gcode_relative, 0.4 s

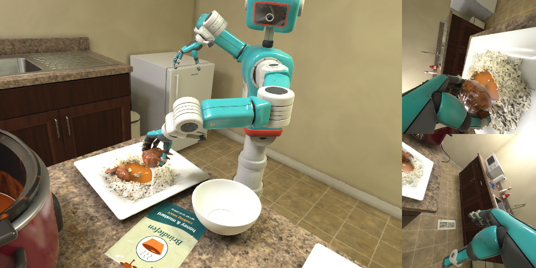R 299 35 1156, 0 0 -100, 100 0 0, 63, tips 10 -8 81, 14 69 82, 3 70 83, -8 70 80, -19 69 68. L 360 369 1004, 26 16 -95, -51 86 0, 46, tips 11 -2 82, 14 -58 83, 3 -58 83, -8 -56 81, -18 -53 72. Camera 295 936 1360, -6 -89 -45, -100 3 9

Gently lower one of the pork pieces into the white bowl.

T1 G91 G1 X-0.4 Y0.2 Z0.1
T2 G91 G1 X-66.5 Y40.6 Z19.6 A-0.2 B-0.2 C14.7 S31.3
T2 M100 (thumb) -0.3 -1.1 -0.1
